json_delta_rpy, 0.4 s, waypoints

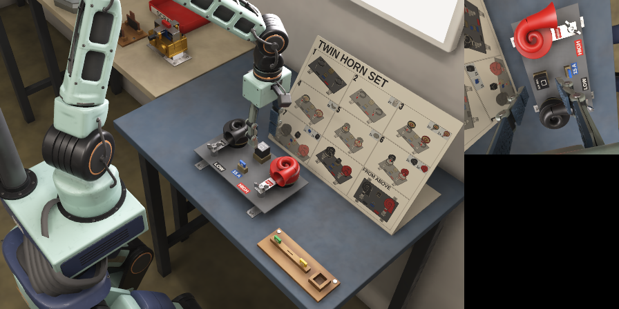R 447 -102 117, 0 0 -100, -100 1 0, 56. Base. Camera -252 -791 1056, 46 52 -72, 76 -65 1

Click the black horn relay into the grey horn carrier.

{"arm": {"position": {"x": -28.3, "y": 6.4, "z": 81.0}, "rotation": {"roll": 0.0, "pitch": 0.2, "yaw": 0.0}, "grip": 0.43}}
